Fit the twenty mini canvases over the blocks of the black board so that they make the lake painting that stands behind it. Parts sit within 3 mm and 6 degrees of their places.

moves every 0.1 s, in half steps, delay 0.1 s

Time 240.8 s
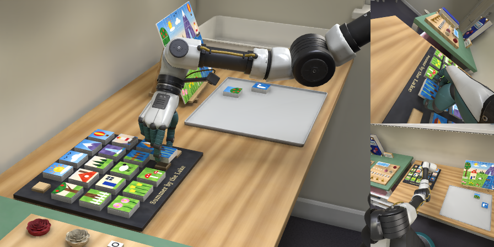C525 R489658554501600500461501408029t515517624i516577626m506545563r490543556l478542551e573600562

hold
Rt501508499m500500501r500499500
Rr500499501l500499501
hold
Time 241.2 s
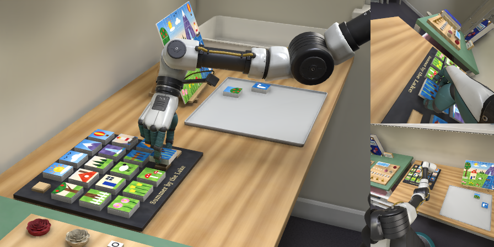C525 R489658554501600500463501407029t515517624i515577625m506545563r490543556l478542551e572600561

hold
hold
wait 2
R502504499500498502500
R502512499499498504500
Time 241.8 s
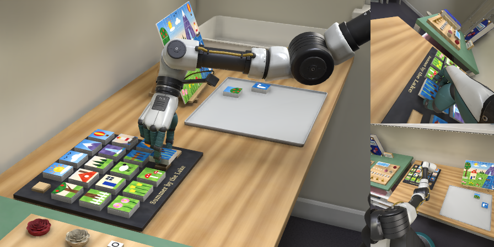C525 R489658554501600500463501407029t515517624i515577625m506545564r490542557l478541552e572600561

R502518499
R502520499t500506499i501494499
R500516498t500502500i500498500
R502510499t500499500i500501500
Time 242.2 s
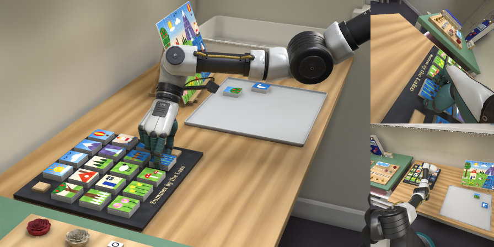C525 R489663554499600500463500407030t515516624i515577625m506545564r490542557l478541552e571599561

Rt500497500i500503500
hold
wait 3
R502486499
R502476499
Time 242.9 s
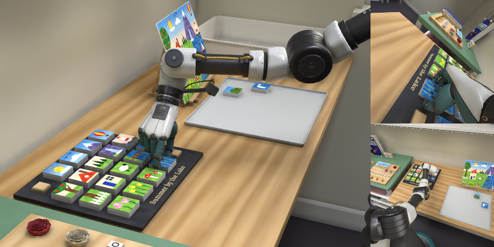C525 R489664554499600500463500407034t515514624i515580625m506545564r490542557l478541552e571598561

R502466499m500499503r500500502l500500502
R504462501t500498500i500502500m500500506l500500503
R508460516500510500500m500499507r500498506l500500503
R513466538498524500500t500499500i500501500m500500506l500500503
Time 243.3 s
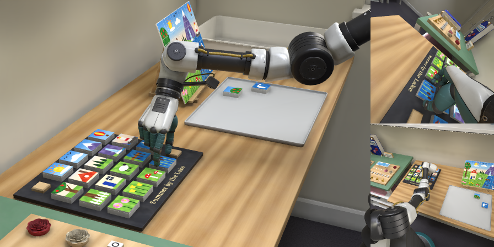C525 R489659554499600500463500407034t515513624i515580625m506544567r490542559l478541554e572600562

R521480567498540500500m500500504r500500503l501498504
R527490593500556500500m500500503r500500502
R536496616500568500500r500500502l501499503
R541496625500576500500
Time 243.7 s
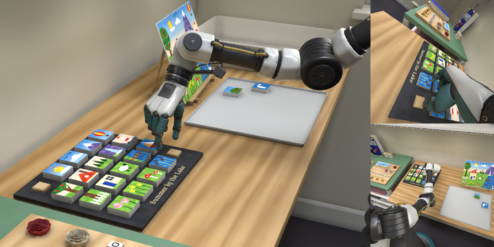C525 R492655567499600500441500420036t515512624i515582625m506544573r490541564l478539558e582607572

R547496629500580500500r500500502
R548496625500580500500r500500501
R550496623500580500500
R553498620500580500500
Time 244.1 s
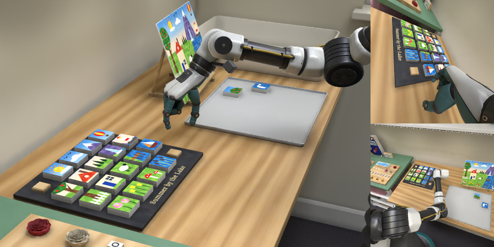C525 R500655593499600500407500462036t515512624i515582625m506544574r490540566l479539560e601610590

R557498619500580500500
R560498616500580500500
R564496617500580500500
R565496613500580500500
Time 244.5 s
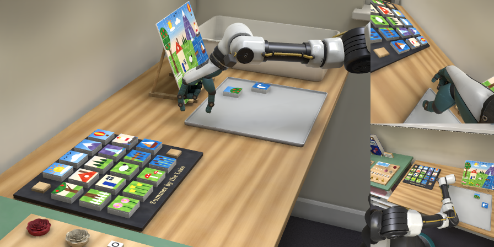C525 R511655618500600500401500517036t515512624i515582625m506544574r490540566l479539560e615606603

R569498614500582500500
R574500611500582500500
R580498612500582500500
R582496611500582500500
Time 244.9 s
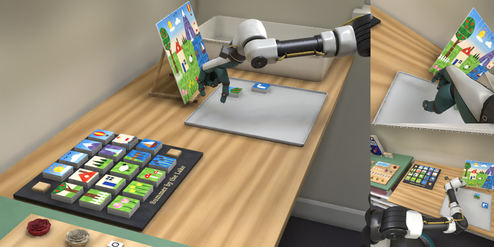C525 R525655642499600500426500567036t515512624i515582625m506544574r490540566l479539560e624598613

R586496610500584500500
R589498606500584500500
R592498603500584498500
R595500599500582498500
